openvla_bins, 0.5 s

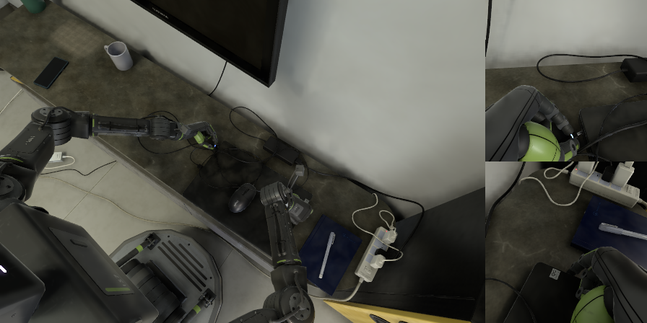R 184 140 1028, 2 -3 100, 80 60 0, 51, tips 16 2 124, 15 92 125, 6 44 74, -10 40 66, -21 39 59. L -109 -62 1119, 52 63 58, -47 77 -42, 0, tips 16 -37 123, 16 -57 125, 6 -45 63, -10 -43 56, -22 -42 51. Camera 1029, 0 -38 -93

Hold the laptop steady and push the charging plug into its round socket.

128 128 128 128 128 128 127 128 128 129 128 128 128 128 128 128 128 128 128 128 128 128 132 126 129 127 140 154 0 128 128 128 128 128 128 128 128 128 128 128 128 128 128 128
